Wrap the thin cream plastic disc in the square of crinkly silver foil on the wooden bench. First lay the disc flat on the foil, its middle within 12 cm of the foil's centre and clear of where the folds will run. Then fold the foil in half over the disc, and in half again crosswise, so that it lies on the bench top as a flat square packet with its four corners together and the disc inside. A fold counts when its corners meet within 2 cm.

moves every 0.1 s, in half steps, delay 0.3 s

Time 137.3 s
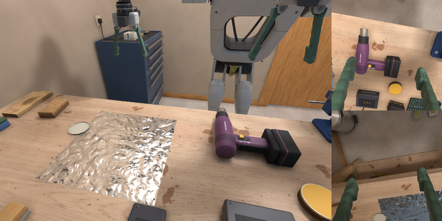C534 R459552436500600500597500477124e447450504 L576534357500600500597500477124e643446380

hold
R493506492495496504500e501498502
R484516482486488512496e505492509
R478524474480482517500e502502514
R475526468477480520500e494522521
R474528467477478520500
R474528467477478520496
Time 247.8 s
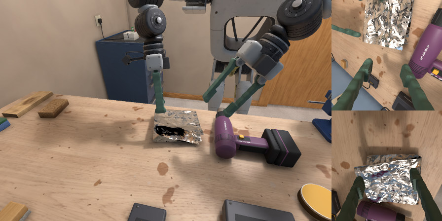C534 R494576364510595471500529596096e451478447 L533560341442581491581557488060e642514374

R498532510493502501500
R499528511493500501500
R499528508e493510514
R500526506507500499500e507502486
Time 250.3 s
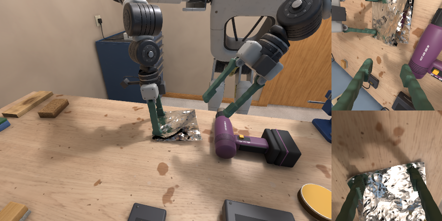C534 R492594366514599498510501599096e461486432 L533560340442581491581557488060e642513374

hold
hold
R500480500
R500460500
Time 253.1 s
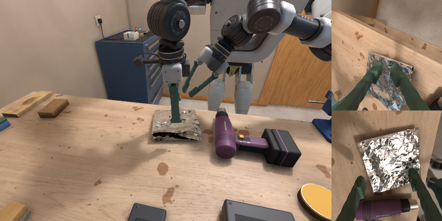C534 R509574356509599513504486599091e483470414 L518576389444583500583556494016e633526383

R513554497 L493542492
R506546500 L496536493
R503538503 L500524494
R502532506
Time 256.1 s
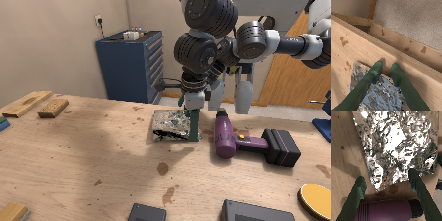C534 R520586352508598518503482598091e499479404 L516591391444583500583556494016e633534388

R404476530488506495506 L546428471502500499526e518484482
R397482533488506495500 L548434451e520486483
R401484532488504495504 L547442435499500498525e529470470
R418484528490504495500 L540454415497500500500e543440452
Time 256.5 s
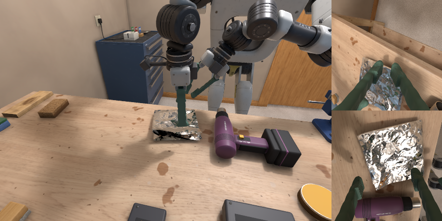C534 R509573356509599510505490599101e483470414 L523576392443582499582556494020e636530384

R439488521493504498500 L527462406496500501515e547420447
R465494509 L515474398496500501500e539416456
L505484395493500501511e523438472
R500500500500500500500 L499488395491500502500e510460487
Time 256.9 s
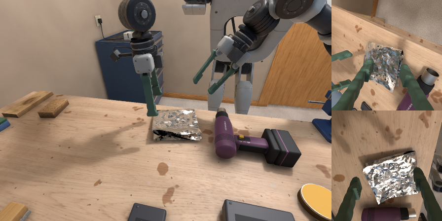C534 R488570363513599501509498600110e465468430 L533564379444583498582556493056e643524377

R501500502 L499492401491500502507e502472493
L498488415491500502500
L499494438494500502500
L498496464
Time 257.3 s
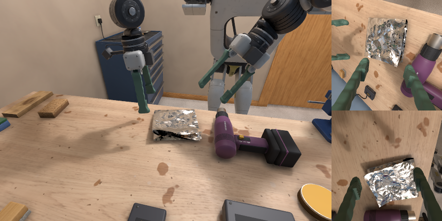C534 R484569364514599499510500600110e462468434 L535560357443582495582556491075e649510370

hold
hold
hold
hold
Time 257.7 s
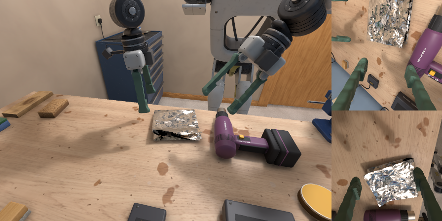C534 R484569364514599499510500600110e462468434 L534558343442581492581557488080e648506370

R514518498487500500494
R529534496476500502487
R536544498469500503500
R537542497466500503493
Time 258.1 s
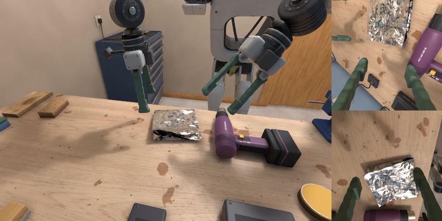C534 R484569364514599499510500600110e462468434 L534558343442581491581557488080e648506370

R530544504472500501500
R517542507479500500500e476528534
R505538509486500499500
R499532508492500499500
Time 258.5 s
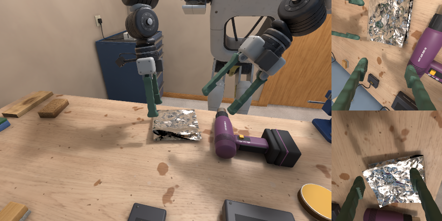C534 R491577364511597478509521597096e454474443 L534558343442581491581557488080e648506370

R498528510
R499526508503500500500 L502500499
R498524504513500500500
R499522498524500498500
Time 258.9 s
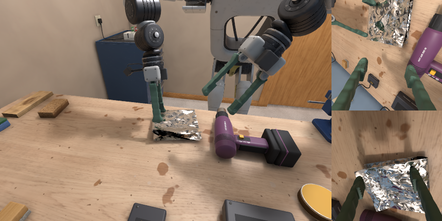C534 R493585365511594467509532594096e451480448 L534558343442581491581557488080e648506370

R499520498529500496500
R500520500530500498500
R498518501528500499500
R499514498526500499500
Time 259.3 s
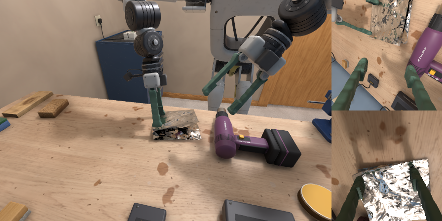C534 R492591366512596476510523597096e453481443 L534558343442581491581557488080e648506370

R500508500514500498500
R500504500
R498502501500500500500 L498500501
hold
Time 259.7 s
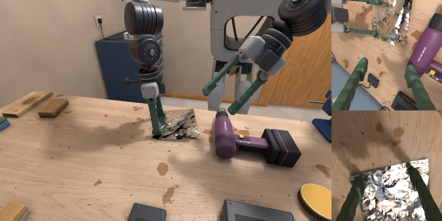C534 R492594366513599494510505599096e462482431 L534558342442581491581557488080e648506370

hold
R500502500
R500504500
L500500500
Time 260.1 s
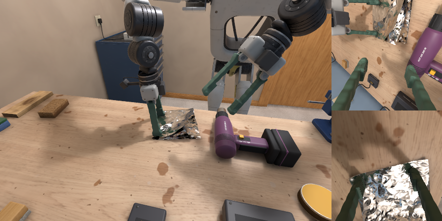C534 R492594366514599498510500600096e463482429 L534558343442581491581557488080e648506370

R500504500
hold
R500500500e502492496
R500482500
R500460500
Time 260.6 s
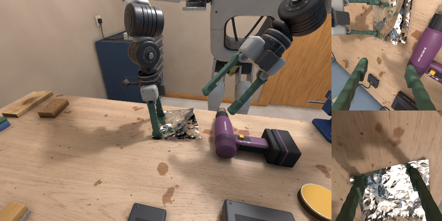C534 R492595366514599499510500600096e463482429 L534558343442581491581557488080e648506370

R499442498
R497436500500500500508
R482428500
R466424500502500499513
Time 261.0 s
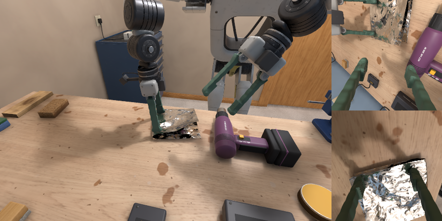C534 R492589366514599498510500600096e463479430 L534558342442581491581557488080e648506370

R459434501502500499500
R463450500e496466511
R479472500e501476504
Re500492500
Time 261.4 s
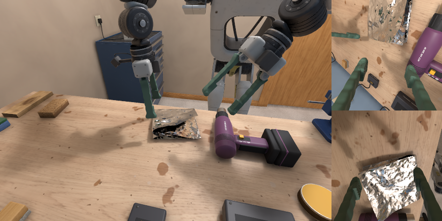C534 R488576366514599498510500600110e461471434 L534558342442581491581557488080e648506370

R500500500
hold
L496498501
L479504513
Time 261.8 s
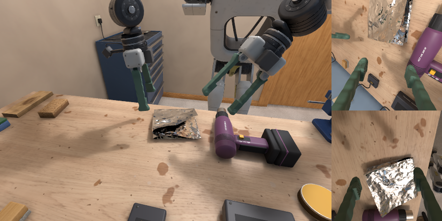C534 R484569366514599498510500600111e461467436 L534558343442581491581557488080e648506370

L457508524
L433510536
R498502501 L419514544
L419518544
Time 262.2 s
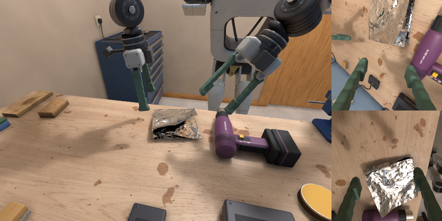C534 R484569366514599499510500600111e461467436 L533558343442581492581557488080e646506370

R498500501 L431524536e441494532
L460538518
L489548499
L506556489
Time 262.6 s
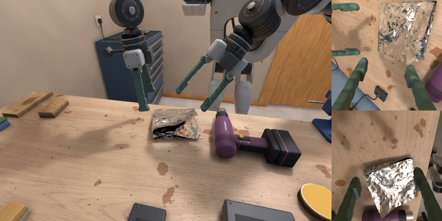C534 R483569366514599499510500600111e461467436 L517561352442581492581557488080e632506376

L508552488498500501500
L508550491
L505542493
L502538496
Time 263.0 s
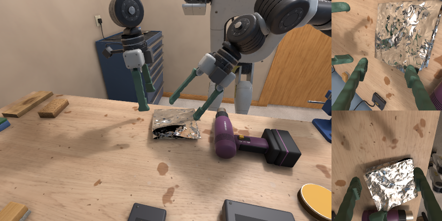C534 R483569366514599499510500600111e461467436 L512572353442581492581557488080e628509380

L502536496
L503536497
L502534496
L502520499
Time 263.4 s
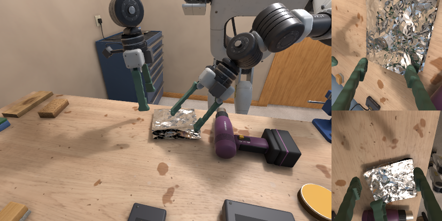C534 R483569366514599499510500600111e461467436 L513581352442581491581557488080e629514381

L500506500
hold
hold
R515520493489500502500
